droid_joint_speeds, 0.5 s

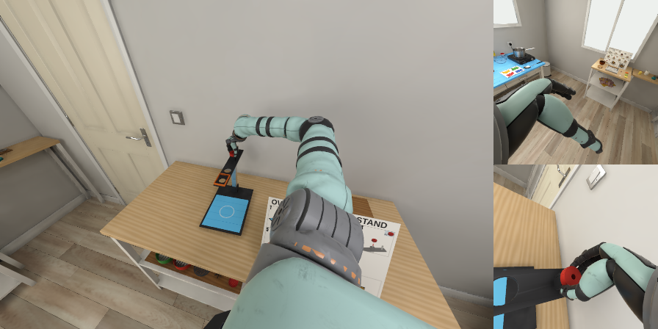R joints 23 93 -37 78 93 -51 43, 438 -638 278, -1 1 -100, 88 -48 -2, 32, tips 12 17 104, 18 62 106, 3 62 106. L joints 10 144 11 121 -98 56 -57, 433 301 602, 64 -40 -65, -43 -89 13, 81, tips 13 10 103, 18 -89 104, 3 -89 105. Torso joints 430. Base. Head -60 37. Camera 36 -77 727, 40 -69 -60, -87 -50 0

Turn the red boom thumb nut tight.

[0.65, -0.46, -0.27, -0.23, -0.19, -1.86, 2.75, 0.82, 0.000, 0.014, -0.003, 0.001, -0.011, -0.002, 0.000, -0.006, -0.002, 0.01, 0.00, 0.00, 0.01, 0.00, 0.00, 0.00, 0.00, 0.000, 0.000, 0.000, 0.000, 0.000, 0.000, 0.000, 0.000, 0.000, 0.000, 0.000, 0.000, 0.000, 0.00, 0.00]
